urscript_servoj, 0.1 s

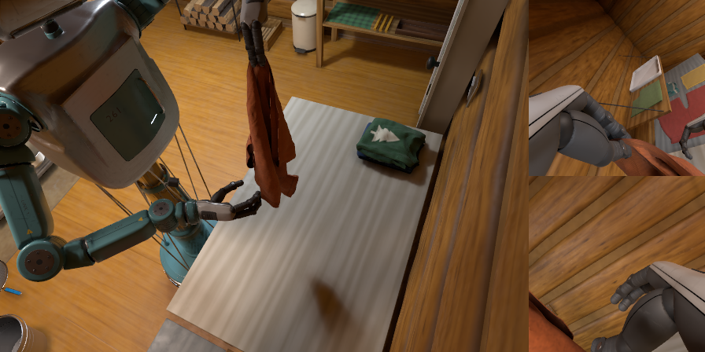R joints 37 42 -66 104 -41 -21 171, 505 -51 447, 30 93 -19, 95 -29 11, 50, tips 16 14 124, 21 79 126, 4 79 125. L joints 124 40 -101 83 137 -52 -27, 502 95 751, 13 -29 -95, -40 86 -32, 0, tips 13 -39 125, 21 -49 125, 4 -47 126. Torso joints 592. Base. Camera 834 -414 1223, -33 45 -83, 89 44 -11
servoj([0.6390, 0.7283, -1.1575, 1.8174, -0.7242, -0.3658, 2.9900]) # right
rq_move(122) # right
set_thumb([0.016, 0.014, 0.124]) # right
set_index([0.021, 0.079, 0.126]) # right
set_middle([0.004, 0.079, 0.125]) # right
servoj([2.1611, 0.6934, -1.7700, 1.4402, 2.3933, -0.9139, -0.4774]) # left
rq_move(255) # left
set_thumb([0.013, -0.039, 0.125]) # left
set_index([0.021, -0.049, 0.125]) # left
set_middle([0.004, -0.047, 0.126]) # left
set_torso([0.592])
set_base([0.000, 0.000, 0.0000])

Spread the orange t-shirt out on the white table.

servoj([0.6076, 0.6680, -1.1034, 1.8150, -0.6295, -0.3711, 2.9420]) # right
set_thumb([0.015, 0.014, 0.124]) # right
set_middle([0.004, 0.080, 0.125]) # right
servoj([2.1414, 0.6833, -1.7388, 1.4054, 2.4297, -0.9739, -0.5426]) # left
set_thumb([0.020, -0.076, 0.105]) # left
set_index([0.018, -0.024, 0.111]) # left
set_middle([0.005, -0.034, 0.118]) # left
set_base([0.000, 0.000, -0.0001])
